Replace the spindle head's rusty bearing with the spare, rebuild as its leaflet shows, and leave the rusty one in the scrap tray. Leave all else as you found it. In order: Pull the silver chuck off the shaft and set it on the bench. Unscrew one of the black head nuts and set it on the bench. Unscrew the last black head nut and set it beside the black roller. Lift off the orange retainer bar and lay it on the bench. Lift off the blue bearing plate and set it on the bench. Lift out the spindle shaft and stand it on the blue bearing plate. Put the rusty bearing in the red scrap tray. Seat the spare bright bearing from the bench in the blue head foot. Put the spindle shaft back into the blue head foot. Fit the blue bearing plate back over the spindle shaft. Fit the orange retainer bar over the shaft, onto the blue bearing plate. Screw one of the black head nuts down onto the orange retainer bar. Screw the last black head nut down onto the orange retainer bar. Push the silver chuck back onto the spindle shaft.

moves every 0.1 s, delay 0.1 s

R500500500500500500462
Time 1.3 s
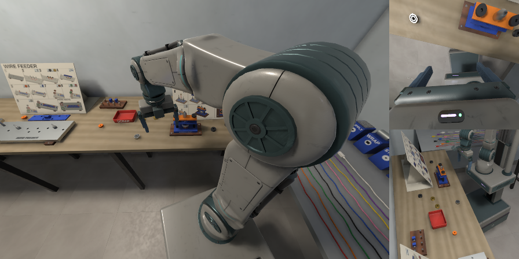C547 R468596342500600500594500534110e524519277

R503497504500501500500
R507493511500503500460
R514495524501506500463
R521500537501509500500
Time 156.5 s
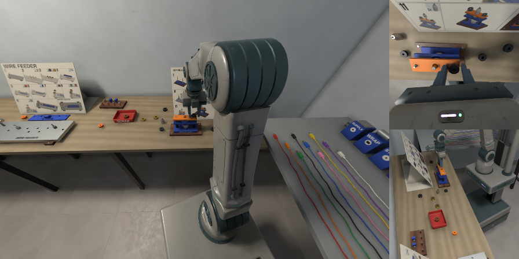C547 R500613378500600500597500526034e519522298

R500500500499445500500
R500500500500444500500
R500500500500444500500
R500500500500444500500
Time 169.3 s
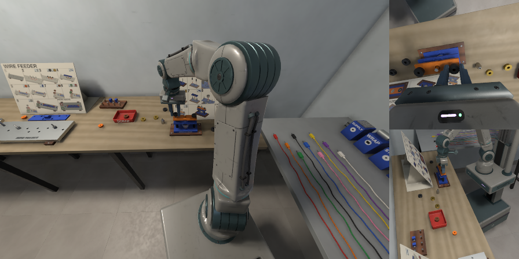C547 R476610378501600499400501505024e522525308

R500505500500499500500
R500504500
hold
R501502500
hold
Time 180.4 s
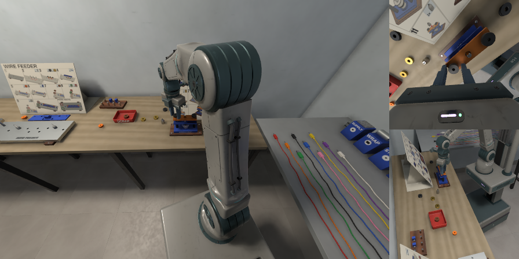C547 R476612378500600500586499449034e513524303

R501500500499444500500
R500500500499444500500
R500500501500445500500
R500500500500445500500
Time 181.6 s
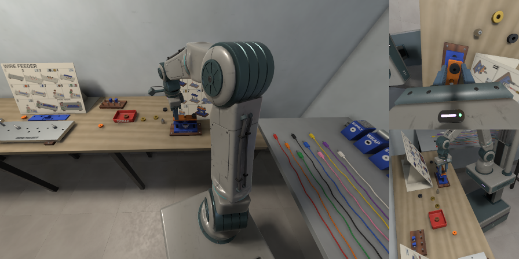C547 R476612378500600499461501592034e519525306

R500499500500445500500
R500500500500445500500
R500500500500448500500
R500500500500467500500
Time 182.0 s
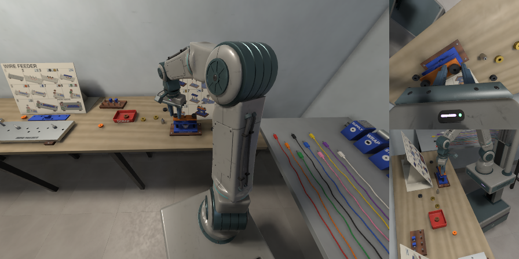C547 R476612378500600500406500533034e521525307

R500500500500488500500
hold
R500500500500500500465
hold
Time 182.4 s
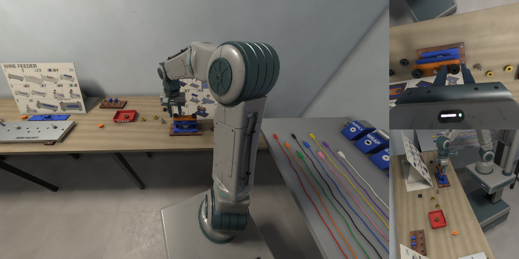C547 R476612377500600500400500504034e522525308

hold
hold
R501500500500504500500
R501500500500524500500
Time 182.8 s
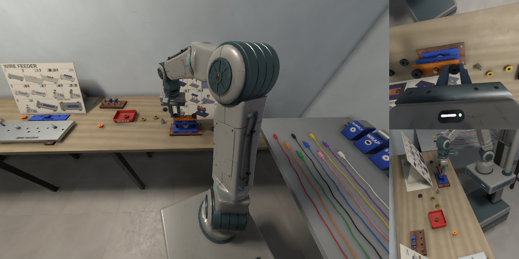C547 R476612377500600500400500504024e522525308

R501500500500545500500
R501500500500554500500
R501500500500556500500
R501500500500556500500
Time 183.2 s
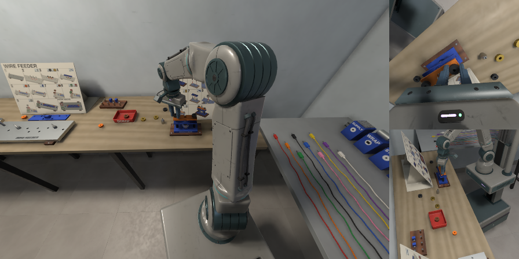C547 R476612378500600500416501555024e520525307

R501500500500557500500
R502500500500557500500
R502500500500556500500
R502500499500556500500
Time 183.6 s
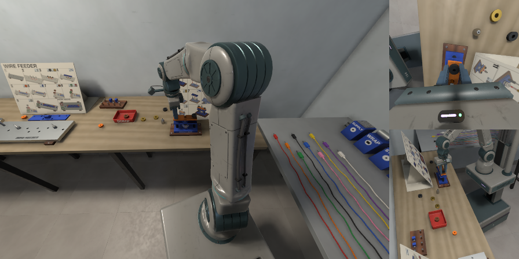C547 R476612378500600499485501599024e518525306

R502500499500557500500
R502500499500557500500
R502500499500557499500
R502500498500556499500
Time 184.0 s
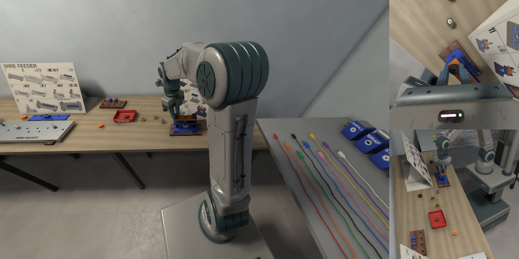C547 R476612378500600499563501577024e516525305

R502500498500556499500
R501500498500557500500
R501500498500557500500
R501500498499556500500
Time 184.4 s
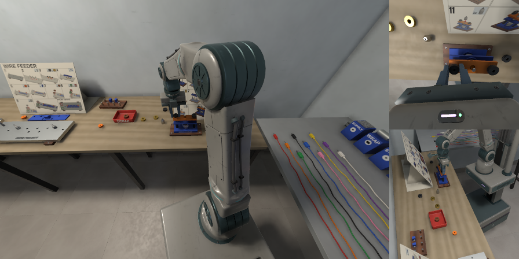C547 R476612378500600500600500505024e514524304

R501500498499556500500
R501500498499557500500
R500500498499557500500
R500500498500556500500
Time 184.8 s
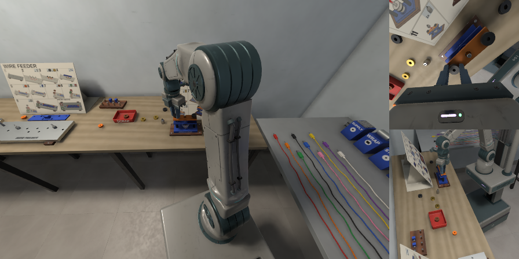C547 R476612378500600500570500429024e513524303

R500500498500556500500
R500500499500556500500
R500500499500553500500
R500500499500533500500
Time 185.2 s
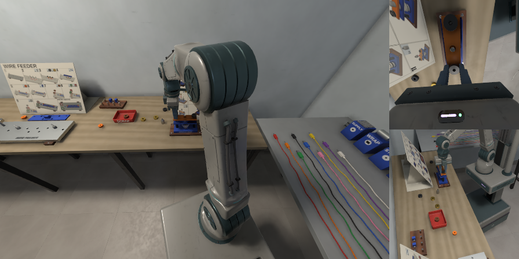C547 R476612378500600500495500400024e511524302

R500500499500512500500
hold
hold
R500500500500500500510
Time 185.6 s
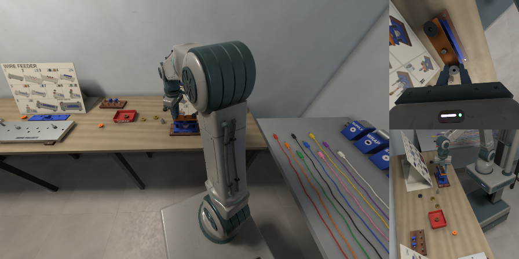C547 R476612378500600500465500406024e510524302

hold
hold
hold
R500500500500496500500
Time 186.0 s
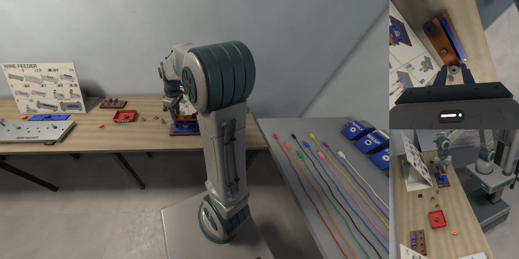C547 R476612378500600500465500406034e510524302

R500500500500476500500
R500500500500456500500
R500500500500446500500
R500500500500444500500
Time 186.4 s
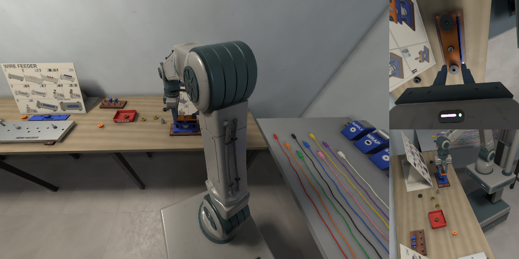C547 R476613378500600500509500400034e511524302

R500500500499444500500
R500499500499444500500
R500500500500444500500
R500500499500444500500e507500503
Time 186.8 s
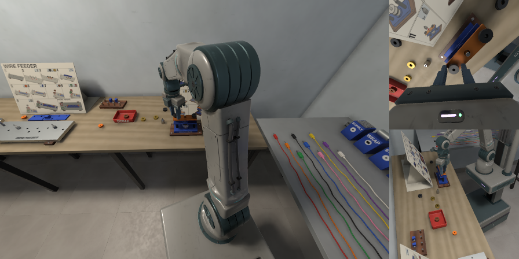C547 R476612378500600499580499440034e512524303

R500500500500444500500
R500500501500445500500
R500500500500444500500
R500500500500444500500
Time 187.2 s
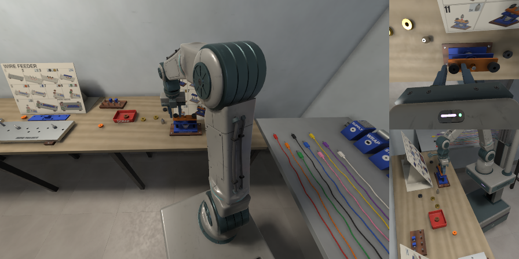C547 R476612378500600500598500519034e515524304

R500500500500444500500
R500500500500444500500
R501500500500444500500
R501500500500445500500
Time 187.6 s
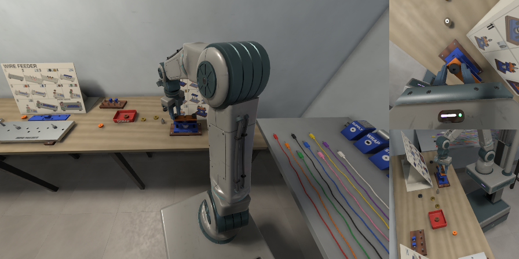C547 R476612378500600500551500586034e517524305

R500500500500445500500
R500500500500444500500
R500500500500444500500
R500500500500444500500
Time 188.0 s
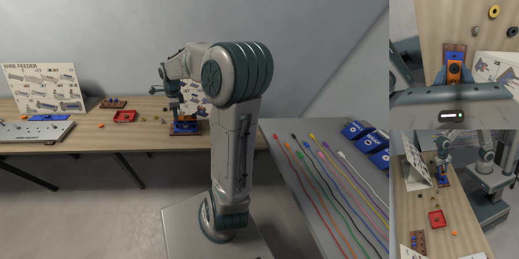C547 R476613378500600499471501596034e518525306

R500500500500444500500
R500500500500444500500
R500500500500444500500
R500500500500448500500
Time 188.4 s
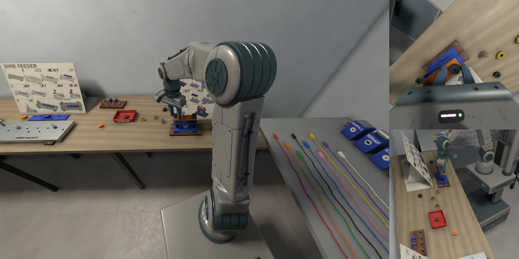C547 R476613378500600499409500542034e520525307

R500500500500468500500
R500500500500489500500
R500500500500498500500
R500500500500500500466
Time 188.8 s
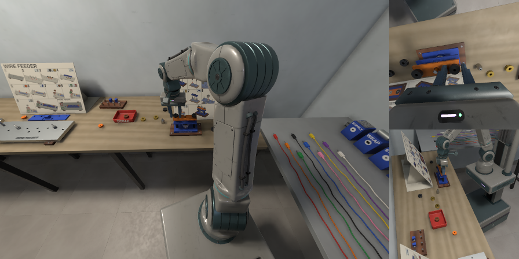C547 R476613378500600499400500504034e522525308

hold
hold
hold
R501499500500504500500
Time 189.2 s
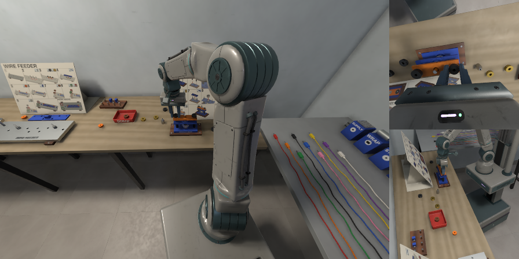C547 R476613378500600499400500504024e522525308

R501499500500523500500
R501499500500544500500
R501499500500554500500
R501499500500556500500
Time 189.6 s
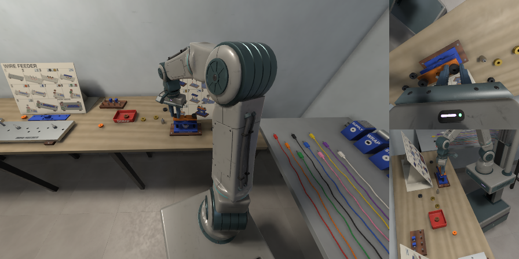C547 R476613378500600499411500546024e521525308

R501499499500557500500
R501499499500557499500
R501499499500556499500
R501499499500556500500
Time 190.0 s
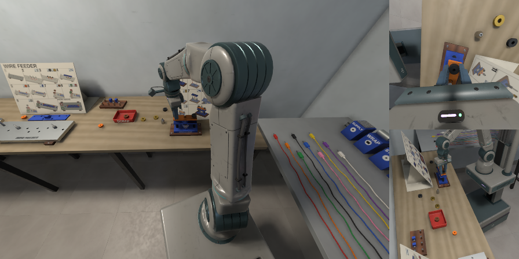C547 R476613378500600499475501597024e518525306

R501499499500556500500
R501499499500556499500
R501499499500556499500
R501499499500557500500
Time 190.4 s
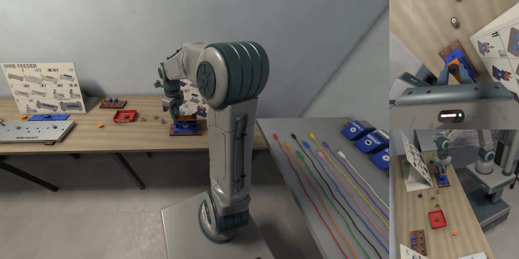C547 R476613378500600499555501584024e516525305

R501499499500557500500
R501499499500556499500
R501499499500556500500
R501499499500556500500
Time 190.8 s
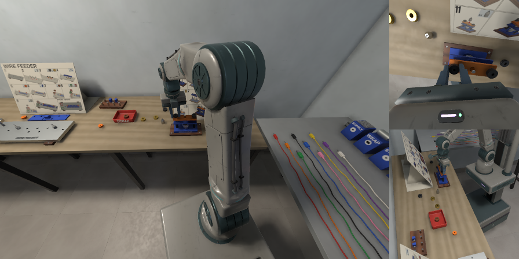C547 R476613378500600500599500515024e515524304

R501499499500556500500
R501499499500556500500
R501499499500556500500
R501499499500556500500
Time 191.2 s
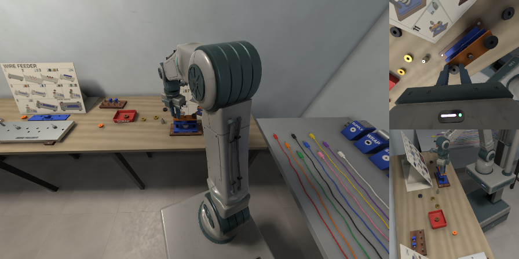C547 R476613378500600500578500437024e513524303

R500499499500556500500
R500499499500556500500
R500499499500556500500
R500499499500552500500
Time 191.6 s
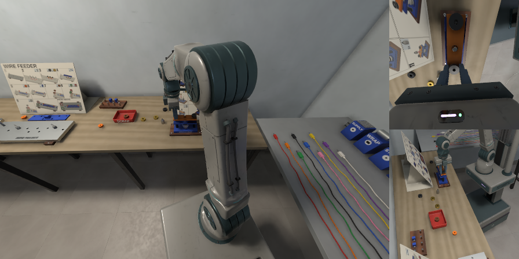C547 R476613378500600500505500400024e511524302

R500499499500533500500
R500499499500512500500
hold
hold
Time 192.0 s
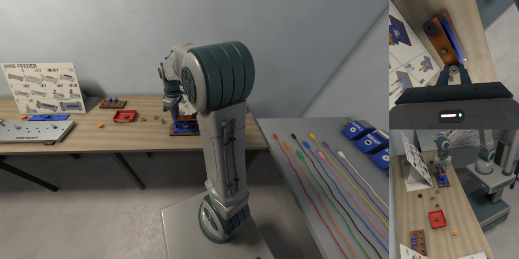C547 R476613378500600499465500406024e510524302

R500499499500500500510
hold
hold
hold
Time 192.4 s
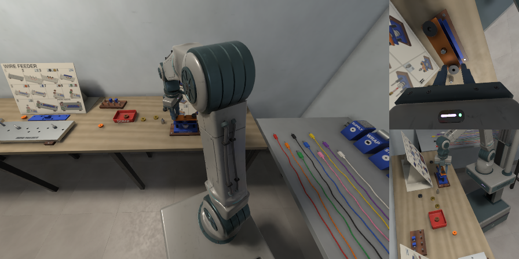C547 R476613378500600500465500406034e510524302

R500500500500487500500
R501500500500465500500
R501500501500450500500
R500500500500445500500
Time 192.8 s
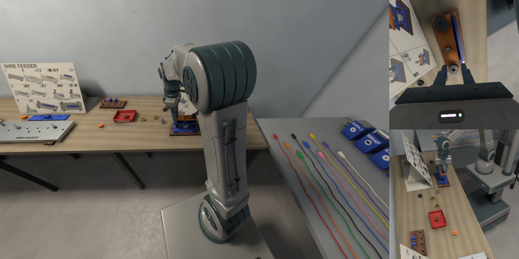C547 R476613378500600500499500400034e511524302

R500500500500444500500
R500500500500444500500e507500504
R500500500499444500500
R500500500499444500500
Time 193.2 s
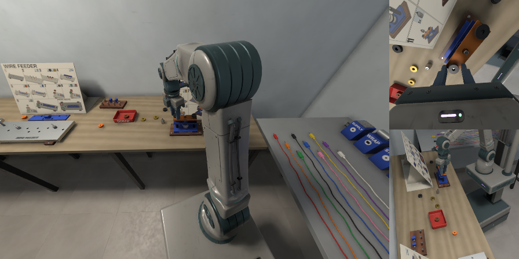C547 R476613378500600500573500432034e513524303

R500500500500444500500
R500500500500444500500
R500500500500444500500
R500500500500444500500
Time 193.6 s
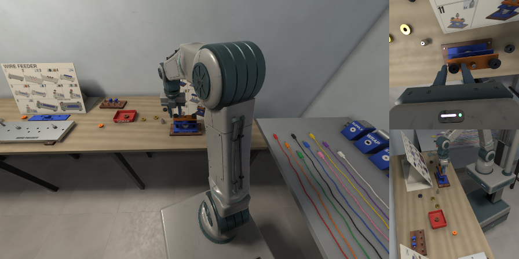C547 R476613378500600499600500509034e515524304

R501500500500445500500
R500500500500445500500
R500500500500444500500
R500500500500444500500
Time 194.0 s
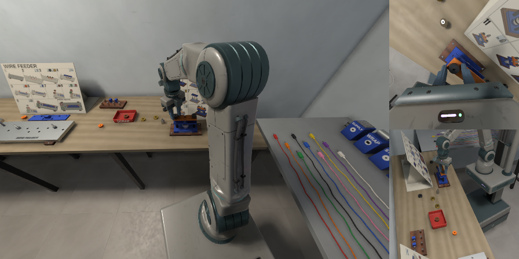C547 R476613378500600499560500580034e516524305

R500500500500444500500
R500500500500444500500
R500499500500444500500
R500500500500444500500
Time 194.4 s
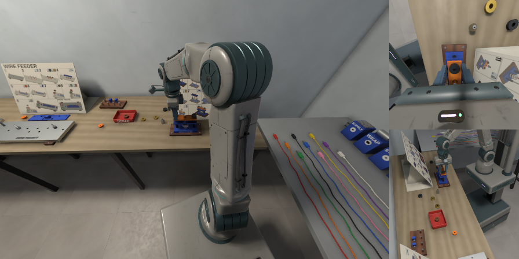C547 R476613378500600499481501598034e518525306

R500500500500444500500
R500500500500444500500
R500500500500445500500
R500500500500445500500
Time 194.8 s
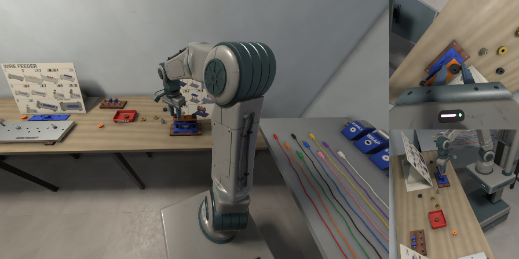C547 R476613378500600499414501551034e520525307

R500500500500457500500
R500500500500479500500
R500500500500494500500
R500500500
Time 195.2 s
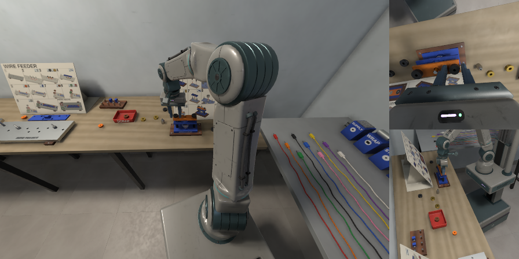C547 R476613378501600499400501504034e521525308

R500500500500500500466
hold
hold
hold
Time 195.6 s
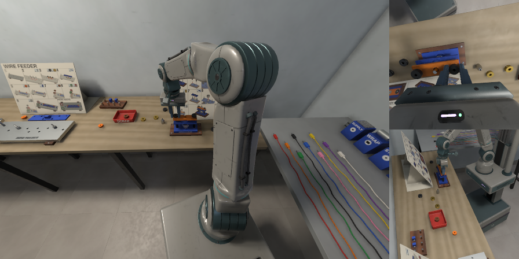C547 R476613378500600499400500504025e522525308

R501500500500513500500
R501500500500535500500
R501500500500551500500
R501500500500556500500
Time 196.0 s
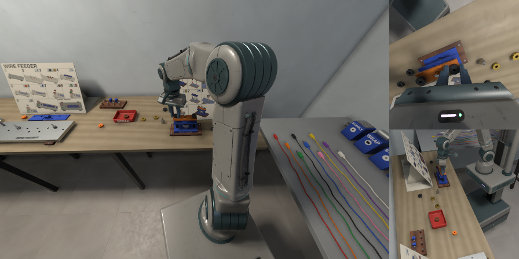C547 R476613378500600499407501536024e521525308

R501500500500556500500
R501500500500556500500
R501500500500556500500
R501500500500556500500
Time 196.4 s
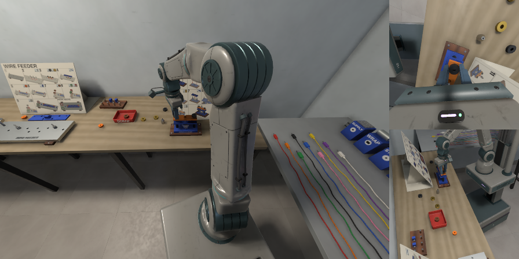C547 R476613378500600499465501593024e519525307

R502500499500557500500
R502500499500557500500
R502500499500556499500
R502500499500556499500
